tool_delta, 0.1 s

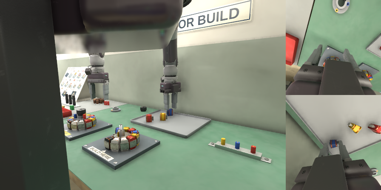R 135 205 832, 0 100 -1, -88 0 -47, 35. L -225 149 844, 0 100 0, 91 0 -41, 71. Base. Camera 259, 0 17 99, 100 2 0

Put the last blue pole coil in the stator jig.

R500501501 L500500500 B500500500
